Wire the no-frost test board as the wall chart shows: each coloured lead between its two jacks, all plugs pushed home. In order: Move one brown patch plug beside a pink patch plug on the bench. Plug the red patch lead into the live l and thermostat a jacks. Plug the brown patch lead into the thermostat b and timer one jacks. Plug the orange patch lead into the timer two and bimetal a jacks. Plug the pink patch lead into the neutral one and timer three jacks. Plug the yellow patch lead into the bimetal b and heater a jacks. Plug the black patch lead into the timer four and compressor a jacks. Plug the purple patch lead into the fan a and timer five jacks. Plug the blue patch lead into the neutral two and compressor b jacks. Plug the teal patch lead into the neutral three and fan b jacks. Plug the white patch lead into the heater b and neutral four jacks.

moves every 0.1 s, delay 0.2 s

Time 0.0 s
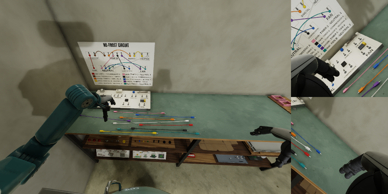C541 R621601292500600500509500600096t515488623i521606624m504606625e612591208 L450603341500600500491500400096t515512623i521394624m504394625e401592275

hold
Lm500502500
Li498500500m500519499
Li496500500m500544485
Li495500500m501556462
Lm502543456
Li498500500m502519467
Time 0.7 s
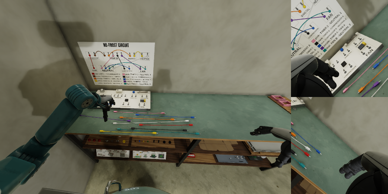C541 R621601292500600500509500600096t515488623i521606624m504606625e612591208 L450603341500600500491500400092t515512623i519394624m504415623e401592275

Lm501505486
Lm500501493
Lm500500495
Rm500498500
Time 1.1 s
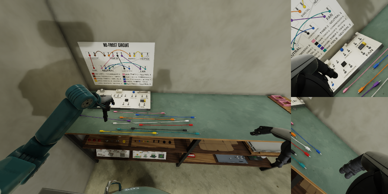C541 R621601292500600500509500600096t515488623i521606624m504606625e612591208 L450603341500600500491500400071t515512623i516395624m506456579e401592275

Ri498500500m500481499
Ri496500500m500456485
Ri495500500m501444462
Rm502457456
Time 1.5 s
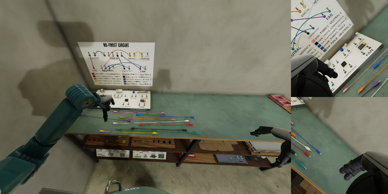C541 R621601292500600500509500600096t515488623i520606624m504595625e612591208 L450603341500600500491500400072t515512623i516395624m506456574e401592275

Ri498500500m502481467
Rm501495486
Rm501498493
Ri499499500m500500495
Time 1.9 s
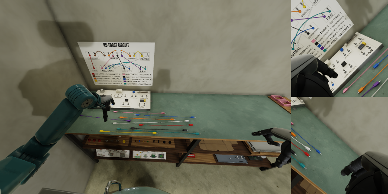C541 R621601292500600500509500600071t515488623i516604624m506544580e612591208 L450603341500600500491500400072t515512623i516395624m506456574e401592275

R497500506501500498500t500506501i499494501 L486500502502496498500t500494501i499506501
R493500516502501495500t500511501i500489501 L464501504504490496500t500489501i499511501
R490500523502501492500t500512501i500486501 L448501505505485494500t500488501i500511501
R489499525502501492500t500513500i500487500 L444501506506484493500t500487500i500512500
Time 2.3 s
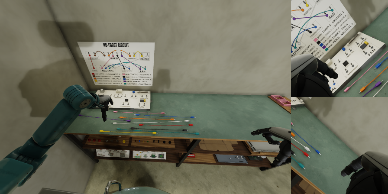C541 R621601293502600501509499600067t515491624i515601625m506544574e612591208 L446603341502600502495502400067t515509624i515398625m506456574e399592274

R489499525502501492500t500512500i500487500 L445501507506484493500t500487500i500513500
R490500525503502492500t500513500i500488500 L446502506507483494500t500487500i500513500
R490501525503502491500t500514500i500487500 L446503506507483494500t500486500i500513500
R489500525503501491500t500512500i500488500 L446503506506483494500t500488500i500512500
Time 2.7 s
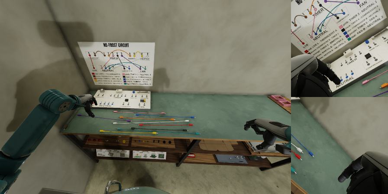C541 R617601304513599503511495599043t515507624i515584625m506544574e616590215 L424603344510599511518509402043t515493624i515415625m506456574e390591260

R489500524503501491500t500510500i500488500 L448503506506483493500t500490500i500512500
R490500523503501492500t500509500i500495500 L450504506507482493500t500492500i500505500
R491501522502501492500t500508500i500496500 L452505505507482494500t500493500i500505500
R491501522502501491500t501508499i501490498m500500499 L453505505507483494500t500498500i500504500
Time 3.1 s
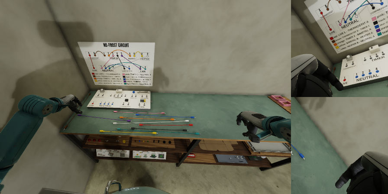C541 R614601313525597506512491599023t515519624i515571625m506544574e618589224 L405604347515596521539514409023t515480624i515427625m506456574e387591250

R491501521503501491500t500501500i500498500m500500501 L454505505507483494500i500501500
R491501520503501492500t500503499i500496499m500500501 L455506504506483494500t500493498i501508498m500500499
R491501519503501492500t499499501i499504501m500500501 L458506504506483493500t500498500i500501500m500500501
R492501519503501491500 L460506504507482493500t500494499i500506499m500500499
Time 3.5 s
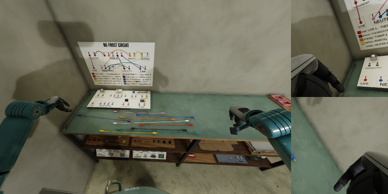C541 R610601323538592509512485598012t516527624i516564625m506544574e617590234 L383607349517592536564517425016t515476624i515432625m506456574e389594246

R492500518503501491500 L463507504507482494500t501490497i501511497m500500497
R492500517502501491500 L464507504506483494500t500502500i500498500m500500501
R492501516502501492500 L466507504506483494500t499504501i499495501m500500502
R493501515503501492500 L468508504507483494500t499507502m500500502
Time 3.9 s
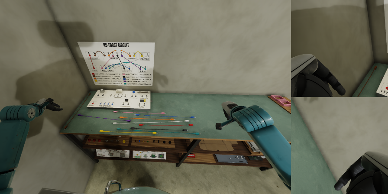C541 R607601330548587511512481597014t515527625i515567625m506544574e613592242 L368609351516587547580516443006t516469623i516439624m506456573e393597247

R494501514503501492500 L471509503507482493500
R495501513503502491500 L473509502506482493500
R495501511502502491500 L476509502506483494500
R495502509502501491500 L480510502507483494500
